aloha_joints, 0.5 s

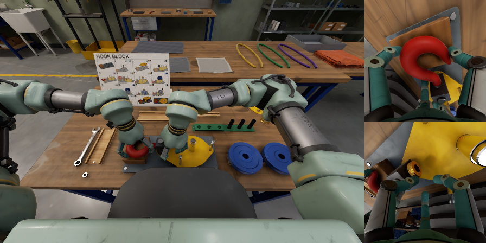R joints 87 13 -89 125 -126 97 52, 326 50 913, -1 21 -98, -86 -50 -10, 36, tips 0 -23 145, 24 14 147, -24 14 147. L joints 97 46 -105 135 -121 94 69, 352 185 891, -2 -2 -100, 99 16 -2, 95, tips 0 57 147, 50 -29 146, -44 -27 147. Torso joints 330. Base. Head 0 50. Camera 101 3 1361, 64 0 -77, 0 -100 0
[1.695, 0.803, -1.831, 2.348, -2.108, 1.642, 1.209, 0.67, 0.000, 0.057, 0.147, 0.050, -0.029, 0.146, -0.044, -0.027, 0.147, 1.514, 0.227, -1.546, 2.190, -2.204, 1.699, 0.911, 0.25, 0.000, -0.023, 0.145, 0.024, 0.014, 0.147, -0.024, 0.014, 0.147, 0.330, 0.000, 0.000, 0.000, 0.002, 0.871]

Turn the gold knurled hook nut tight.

[1.698, 0.799, -1.829, 2.344, -2.104, 1.645, 1.209, 0.56, 0.001, 0.033, 0.144, 0.019, -0.007, 0.140, -0.024, -0.012, 0.143, 1.506, 0.247, -1.564, 2.105, -2.193, 1.670, 0.826, 0.30, 0.000, -0.033, 0.148, 0.024, 0.014, 0.147, -0.024, 0.014, 0.147, 0.330, 0.000, 0.000, 0.000, 0.001, 0.871]
